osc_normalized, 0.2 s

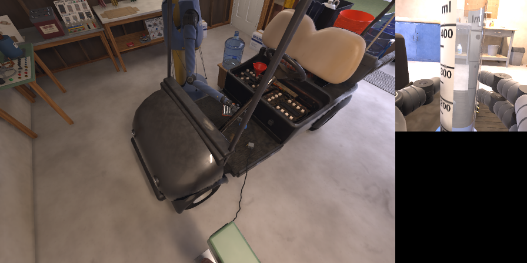R 761 -925 523, 66 -75 -1, -75 -66 0, 50, tips 0 -39 176, 15 34 178, -15 34 178. Base. Camera 467 -2092 1822, -10 58 -81, 99 17 0

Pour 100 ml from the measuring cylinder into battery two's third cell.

[0.000, 0.002, 0.007, 0.000, 0.000, 0.000, 0.53, 0.000, 0.000, 0.000, 0.000, 0.000, 0.000, 0.000, 0.000, 0.000, 0.000, 0.000, 0.000]
